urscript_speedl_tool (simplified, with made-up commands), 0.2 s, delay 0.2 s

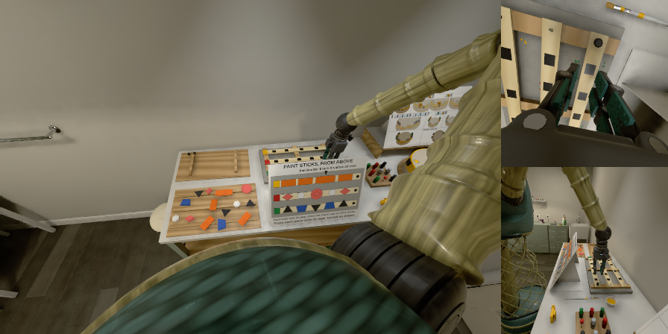R 402 713 642, -2 100 0, 4 0 -100, 28. Base. Head -27 50. Camera 819, -1 77 64, 100 2 0

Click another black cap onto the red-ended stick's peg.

speedl(in_tool([-0.274, -0.032, 0.015, 0.05, -0.13, 0.33]), a=5)
rq_move(192)
set_base([0.000, 0.000, 0.00])
set_head([0.00, 0.00])
